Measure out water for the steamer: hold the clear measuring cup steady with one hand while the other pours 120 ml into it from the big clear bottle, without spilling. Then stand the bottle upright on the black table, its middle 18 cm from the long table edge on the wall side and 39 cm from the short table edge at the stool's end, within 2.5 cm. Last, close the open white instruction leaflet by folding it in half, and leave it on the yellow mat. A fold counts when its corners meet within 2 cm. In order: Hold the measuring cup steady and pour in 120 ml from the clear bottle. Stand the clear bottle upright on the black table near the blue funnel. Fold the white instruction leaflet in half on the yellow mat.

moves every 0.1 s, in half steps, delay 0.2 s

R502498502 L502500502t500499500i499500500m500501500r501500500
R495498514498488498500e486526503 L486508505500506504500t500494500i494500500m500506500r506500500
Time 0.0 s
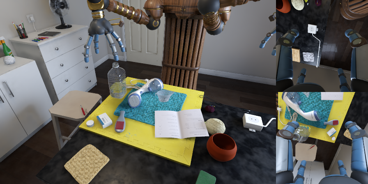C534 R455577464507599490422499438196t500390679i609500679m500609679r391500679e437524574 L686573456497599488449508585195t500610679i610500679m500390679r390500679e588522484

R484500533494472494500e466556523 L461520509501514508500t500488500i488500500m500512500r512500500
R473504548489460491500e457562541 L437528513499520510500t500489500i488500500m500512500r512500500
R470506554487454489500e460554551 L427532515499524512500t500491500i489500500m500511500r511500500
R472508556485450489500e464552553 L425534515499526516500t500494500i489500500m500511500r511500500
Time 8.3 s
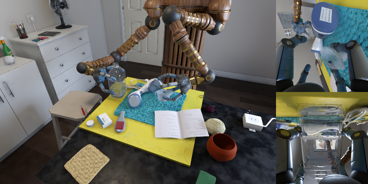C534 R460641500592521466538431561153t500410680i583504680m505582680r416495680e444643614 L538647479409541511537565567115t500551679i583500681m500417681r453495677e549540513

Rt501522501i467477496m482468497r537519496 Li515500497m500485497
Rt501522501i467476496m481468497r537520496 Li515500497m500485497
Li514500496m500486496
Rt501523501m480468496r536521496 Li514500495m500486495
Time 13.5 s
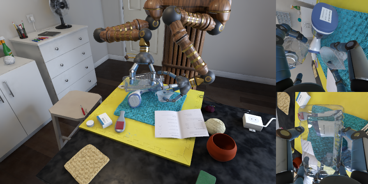C534 R504629478493590456575534557153t500410680i583504680m505583680r415496680e428580571 L538649478411544514540558571160t500551679i629500666m500371666r454494677e549540513

Rt502523501
Rt502523501
Rt502522501
Rt503522501
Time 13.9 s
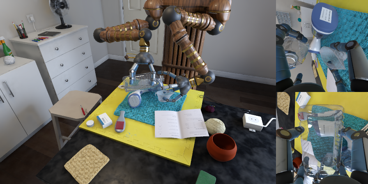C534 R504629478493590456575534557153t500410680i583504680m505583680r415496680e428581571 L538649478411544514540558571160t500551679i629500666m500371666r454494677e549540513

Rt503523501
Rt503523501
Rt503523501
Rt503522501
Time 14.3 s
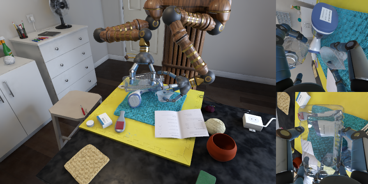C534 R504629478493590456575534557153t500410680i583504680m505583680r415496680e428581571 L538649478411544514540558571160t500551679i629500666m500371666r454494677e549540513

Rt503522501
Rt503523501
R504496504498500504500t503523501
R504496504499500508500t503523501 L502500502
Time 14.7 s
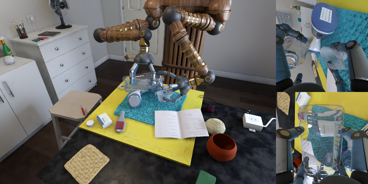C534 R504629478493590456575534557153t500410680i583504680m505583680r415496680e428581571 L538649478411544514540558571160t500551679i629500666m500371666r454494677e549540513

R506496504499500512500t503523501
R506498504501500514500t503522501
R506502504501500514500t503522501
R506500502499500514500t503523501 L502500500
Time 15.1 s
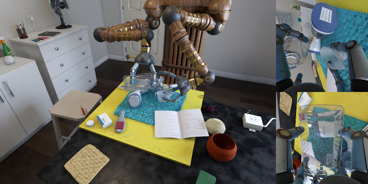C534 R505629478488589456573538557153t500410680i583504680m505583680r415496680e429579569 L538649478411544514540558571160t500551679i629500666m500371666r454494677e549540513

R506498502499500514500t503523501
R506500502501500510500t503523501
R504500502501500508500t503522501
R504496502500500506500t503522501
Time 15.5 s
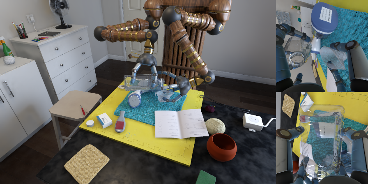C534 R505631478480587456569545557153t500410680i583504680m505583680r415496680e431576564 L538649478411544514540558571160t500551679i629500666m500371666r454494677e549540513

R504496504500500504500t503522501
Rt503522501
Rt503522501
Rt503523501
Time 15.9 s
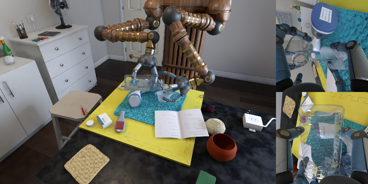C534 R505631478477587456567547557153t500410680i583504680m505583680r415496680e432575562 L538649478411544514540558571160t500551679i629500666m500371666r454494677e549540513

Rt503523501
Rt503522501
Rt503522501
Rt503522501
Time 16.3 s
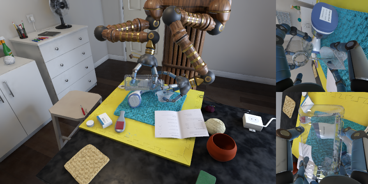C534 R505631479477587456567547557153t500410680i583504680m505583680r415496680e432575562 L538649478411544514540558571160t500551679i629500666m500371666r454494677e549540513

Rt503523501
Rt503523501
Rt503522501
Rt503522501
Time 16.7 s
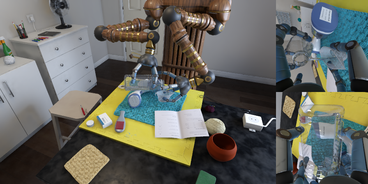C534 R505631479477587456567547557153t500410680i583504680m505583680r415496680e432575562 L538649478411544514540558571160t500551679i629500666m500371666r454494677e549540513

Rt503522501
Rt503523501
Rt503523501
Rt503522501 L502500502
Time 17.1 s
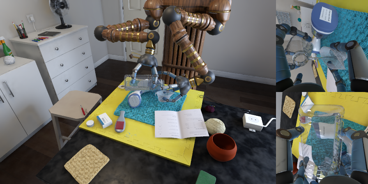C534 R505631479477587456567547557153t500410680i583504680m505583680r415496680e432575562 L538649478411544514540558571160t500551679i629500666m500371666r454494677e549540513

Rt503522501
Rt503522501
Rt503523501
Rt503523501
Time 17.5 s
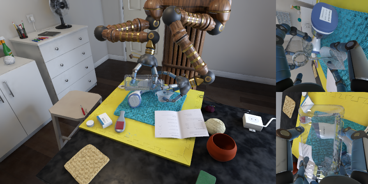C534 R505631479477587456567547557153t500410680i583504680m505583680r415496680e432575562 L538649478411544514540558571160t500551679i629500666m500371666r454494677e549540513

Rt503522501
Rt503522501
Rt503522501
Rt503523501
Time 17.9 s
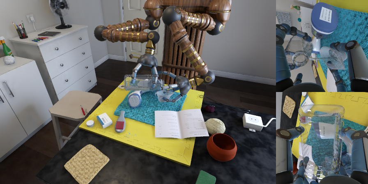C534 R505631479477587456567547557153t500410680i583504680m505583680r415496680e432575562 L538649478411544514540558571160t500551679i629500666m500371666r454494677e549540513

Rt503523501
Rt503522501
Rt503522501
Rt503522501
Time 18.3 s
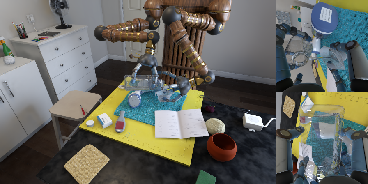C534 R505631479477587456567547557153t500410680i583504680m505583680r415496680e432575562 L538649478411544514540558571160t500551679i629500666m500371666r454494677e549540513

Rt503523501
Rt503523501
Rt503522501
Rt503522501
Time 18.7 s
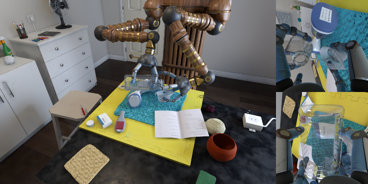C534 R505631479477587456567547557153t500410680i583504680m505583680r415496680e432575562 L538649478411544514540558571160t500551679i629500666m500371666r454494677e549540513

Rt503522501
Rt503523501
Rt503523501
Rt503522501
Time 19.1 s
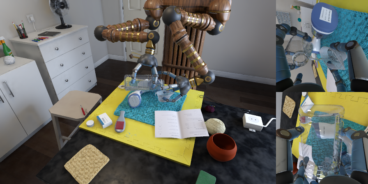C534 R505631479477587456567547557153t500410680i583504680m505583680r415496680e432575562 L538649478411544514540558571160t500551679i629500666m500371666r454494677e549540513

Rt503522501
Rt503522501
Rt503523501
Rt503523501
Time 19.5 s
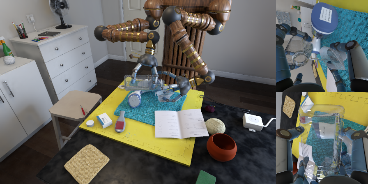C534 R505631479477587456567547557153t500410680i583504680m505583680r415496680e432575562 L538649478411544514540558571160t500551679i629500666m500371666r454494677e549540513

Rt503522501
Rt503522501
Rt503522501
Rt503523501
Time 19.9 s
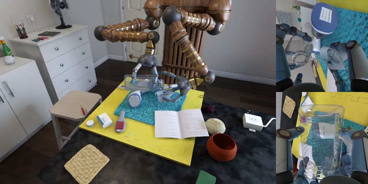C534 R505631479477587456567547557153t500410680i583504680m505583680r415496680e432575562 L538649478411544514540558571160t500551679i629500666m500371666r454494677e549540513

Rt503523501
Rt503522501
Rt503522501
Rt503522501
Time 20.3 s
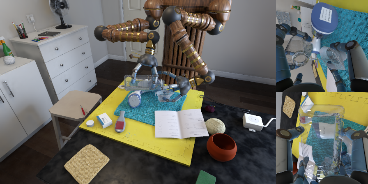C534 R505631479477587456567547557153t500410680i583504680m505583680r415496680e432575562 L538649478411544514540558571160t500551679i629500666m500371666r454494677e549540513

Rt503523501
Rt503523501
Rt503522501
Rt503522501
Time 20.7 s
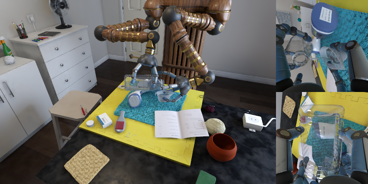C534 R505631479477587456567547557153t500410680i583504680m505583680r415496680e432575562 L538649478411544514540558571160t500551679i629500666m500371666r454494677e549540513

Rt503522501
Rt503523501
Rt503523501
Rt503522501
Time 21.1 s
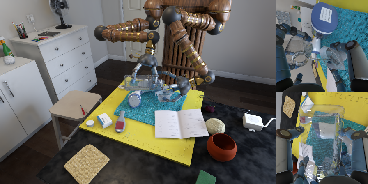C534 R505631479477587456567547557153t500410680i583504680m505583680r415496680e432575562 L538649478411544514540558571160t500551679i629500666m500371666r454494677e549540513

Rt503522501
Rt503522501
Rt503523501
Rt503523501
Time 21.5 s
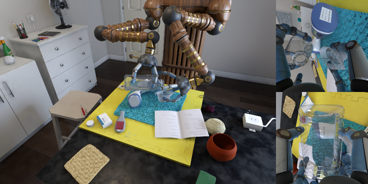C534 R505631479477587456567547557153t500410680i583504680m505583680r415496680e432575562 L538649478411544514540558571160t500551679i629500666m500371666r454494677e549540513

Rt503522501
Rt503522501
Rt503522501
Rt503523501
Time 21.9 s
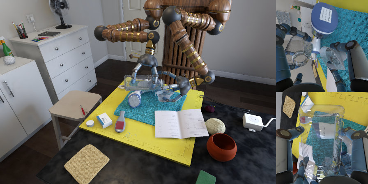C534 R505631479477587456567547557153t500410680i583504680m505583680r415496680e432575562 L538649478411544514540558571160t500551679i629500666m500371666r454494677e549540513

Rt503523501
Rt503522501
Rt503522501
Rt503522501
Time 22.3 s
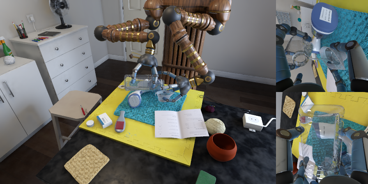C534 R505631479477587456567547557153t500410680i583504680m505583680r415496680e432575562 L538649478411544514540558571160t500551679i629500666m500371666r454494677e549540513

Rt503523501
Rt503523501
Rt503522501
Rt503522501
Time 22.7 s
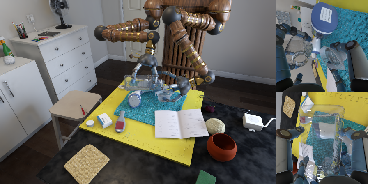C534 R505631479477587456567547557153t500410680i583504680m505583680r415496680e432575562 L538649478411544514540558571160t500551679i629500666m500371666r454494677e549540513

Rt503522501
R502494502t503523501
R500490500500500494500t503523501
R500486500499500486500t503522501
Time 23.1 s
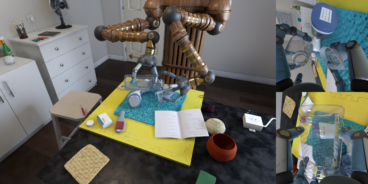C534 R505631479477587456567547557153t500410680i583504680m505583680r415496680e432575562 L538649478411544514540558571160t500551679i629500666m500371666r454494677e549540513

R498486502499500482500t503522501
R498488502501500482500t503522501
R500488502501500484500t503523501e488516527
R500490502499500488500t503523501e488510525
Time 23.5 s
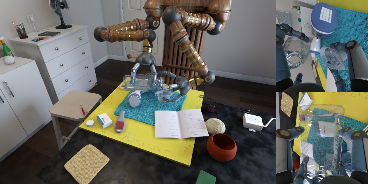C534 R505630479487589456572539557153t500410680i583504680m505583680r415496680e430578567 L538649478411544514540558571160t500551679i629500666m500371666r454494677e549540513

R502492502500500494500t503523501
Rt503522501
Rt503522501
Rt503523501
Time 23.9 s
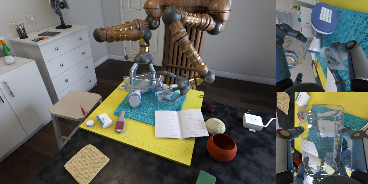C534 R505629478494590456575533557153t500410680i583504680m505583680r415496680e428580571 L538649478411544514540558571160t500551679i629500666m500371666r454494677e549540513

Rt503523501
Rt503523501
Rt503522501
Rt503522501
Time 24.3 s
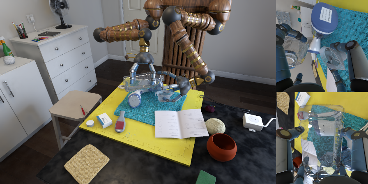C534 R505629478494590456575533557153t500410680i583504680m505583680r415496680e428580571 L538649478411544514540558571160t500551679i629500666m500371666r454494677e549540513

Rt503523501
Rt503523501
Rt503523501
Rt503522501
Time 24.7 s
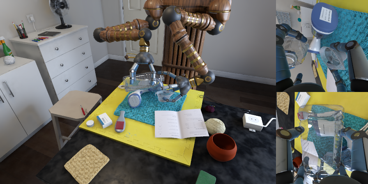C534 R505629478494590456575533557153t500410680i583504680m505583680r415496680e428580571 L538649478411544514540558571160t500551679i629500666m500371666r454494677e549540513

Rt503522501
Rt503523501
Rt503523501
Rt503523501
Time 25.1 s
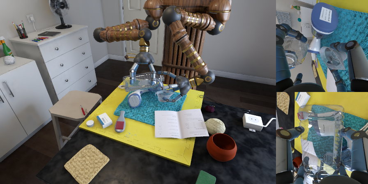C534 R505629478494590456575533557153t500410680i583504680m505583680r415496680e428580571 L538649478411544514540558571160t500551679i629500666m500371666r454494677e549540513

Rt503522501
Rt503522501
Rt503523501
Rt503523501
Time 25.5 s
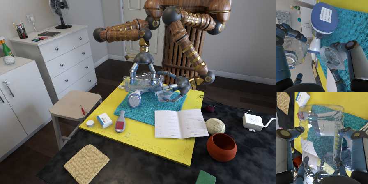C534 R505629478494590456575533557153t500410680i583504680m505583680r415496680e428580571 L538649478411544514540558571160t500551679i629500666m500371666r454494677e549540513

Rt503523501
Rt503522501
Rt503522501
Rt503523501
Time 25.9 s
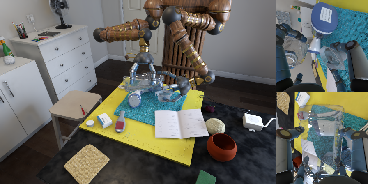C534 R505629478494590456575533557153t500410680i583504680m505583680r415496680e428580571 L538649478411544514540558571160t500551679i629500666m500371666r454494677e549540513

Rt503523501
Rt503523501
Rt503522501
Rt503522501
